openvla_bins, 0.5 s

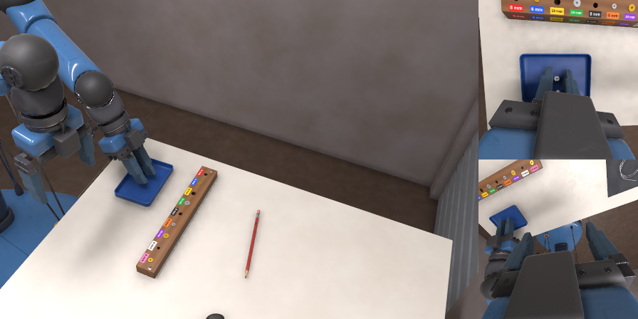R -294 27 790, -6 70 71, -54 57 -61, 94. L -216 34 1078, 38 81 45, -51 59 -63, 22. Camera 832, 6 -70 -71

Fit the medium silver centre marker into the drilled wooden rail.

128 128 128 128 128 128 255 128 132 131 128 128 128 0
